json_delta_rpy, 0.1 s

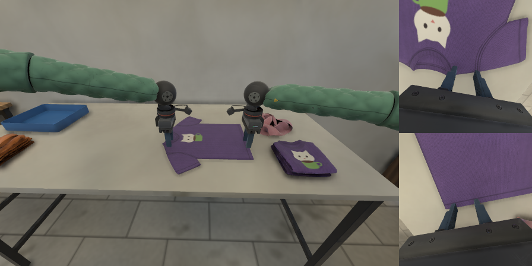R 705 -231 47, -1 0 -100, 100 -6 -1, 40. L 722 100 48, 0 0 -100, -100 6 0, 39. Base. Camera 152 -5 442, 85 -3 -53, -4 -100 0

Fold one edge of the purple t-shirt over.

{"right": {"position": {"x": -0.4, "y": 0.0, "z": -8.2}, "rotation": {"roll": 0.0, "pitch": -0.3, "yaw": 0.5}}, "left": {"position": {"x": 0.8, "y": 0.6, "z": -6.8}, "rotation": {"roll": 0.0, "pitch": 0.0, "yaw": 0.2}}}
